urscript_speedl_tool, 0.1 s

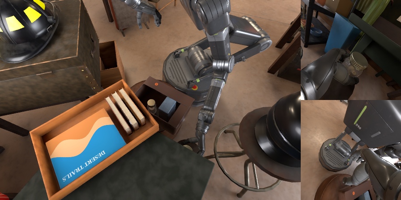R -44 496 752, 0 100 0, 94 0 34, 71, tips 15 4 124, 21 89 126, 4 89 125, -13 89 122, -27 89 109. L 117 805 155, -84 36 -42, -44 1 90, 69, tips 14 -4 124, 20 -88 125, 3 -88 125, -13 -88 122, -27 -88 110. Camera 1226, -6 86 50, 100 7 0

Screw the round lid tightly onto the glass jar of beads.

speedl(in_tool([0.000, 0.000, 0.000, 0.00, 0.00, 0.00]), a=5) # right
rq_move(67) # right
set_thumb([0.000, 0.000, 0.000]) # right
set_index([0.000, 0.000, 0.000]) # right
set_middle([0.000, 0.000, 0.000]) # right
set_ring([0.000, 0.000, 0.000]) # right
set_little([0.000, 0.000, 0.000]) # right
speedl(in_tool([0.000, 0.000, 0.000, 0.00, 0.00, 0.00]), a=5) # left
rq_move(36) # left
set_thumb([0.004, 0.043, 0.000]) # left
set_index([0.000, -0.050, 0.000]) # left
set_middle([0.000, -0.050, 0.000]) # left
set_ring([0.000, -0.047, 0.000]) # left
set_little([0.002, -0.028, -0.015]) # left
